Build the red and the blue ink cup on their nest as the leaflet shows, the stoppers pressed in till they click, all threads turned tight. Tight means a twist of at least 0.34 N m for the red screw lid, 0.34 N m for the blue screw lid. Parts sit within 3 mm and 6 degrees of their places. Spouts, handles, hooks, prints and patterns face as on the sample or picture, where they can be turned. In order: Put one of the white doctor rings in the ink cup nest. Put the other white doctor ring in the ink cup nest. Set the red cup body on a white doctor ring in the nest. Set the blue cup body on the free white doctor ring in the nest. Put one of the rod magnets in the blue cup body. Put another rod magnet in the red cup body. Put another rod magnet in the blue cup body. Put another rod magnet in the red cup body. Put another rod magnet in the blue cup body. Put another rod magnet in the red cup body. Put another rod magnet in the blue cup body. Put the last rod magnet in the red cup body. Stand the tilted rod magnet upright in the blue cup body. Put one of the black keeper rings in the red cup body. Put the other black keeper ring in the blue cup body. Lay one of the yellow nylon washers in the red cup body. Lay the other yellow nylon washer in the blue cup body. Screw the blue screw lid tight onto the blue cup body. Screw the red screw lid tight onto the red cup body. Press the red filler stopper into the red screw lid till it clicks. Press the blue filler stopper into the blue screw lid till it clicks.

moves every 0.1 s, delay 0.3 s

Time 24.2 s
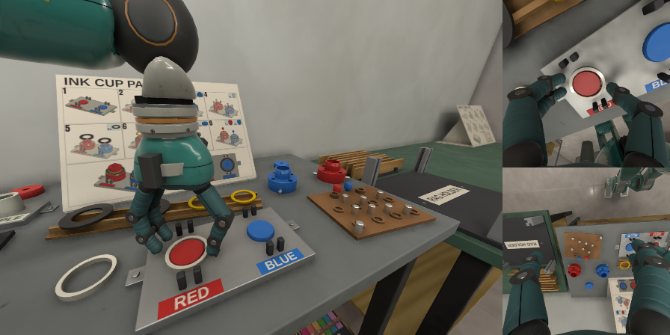C520 R568476297500600501409501460126t500425646i512574647m488574647e630445270 L479543295498600500599502484066t500542645i512459646m488459646e415478258 E477520

L493473498500495500500
L483473496500488500500
L473477493500480500500
L461486490500472500500
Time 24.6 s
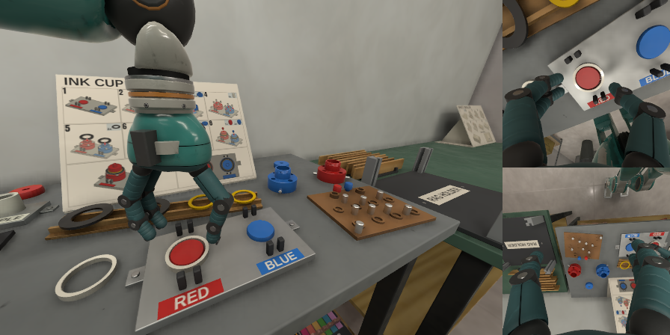C520 R568476297500600501409501460126t500425646i512574647m488574647e630445270 L477535295498600500599502487067t500543645i512459646m488459646e413473258 E477520

L455496488500466500500
L456505489500467500500
L463510491500473500500
L474515494500481501500
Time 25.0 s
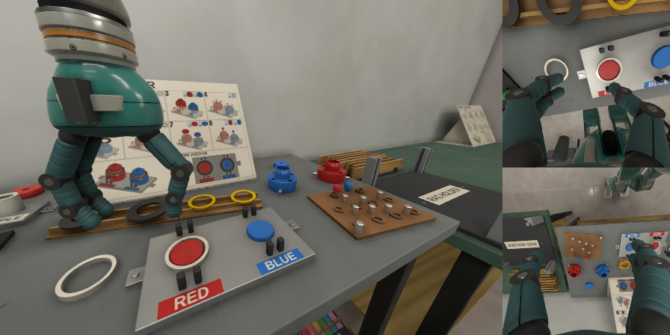C520 R568476297500600501409501460126t500425646i512574647m488574647e630445270 L462528291498600500596502527067t500543645i512459646m488459646e400470249 E477520

L485518496499488501500
L494516498
L498512500500499500500
hold
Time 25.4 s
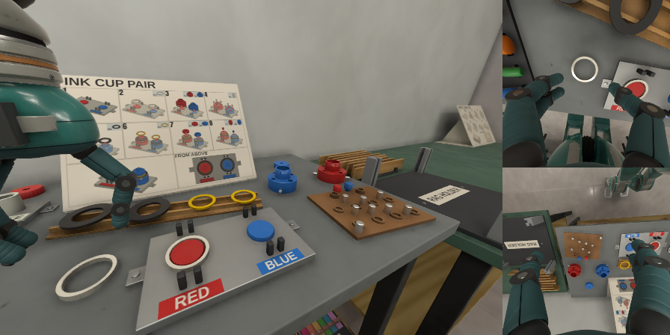C520 R568476297500600501409501460126t500425646i512574647m488574647e630445270 L450534288498600499583502555067t500543645i512459646m488459646e393472241 E477520

hold
L501500500
hold
L500501500500499500500
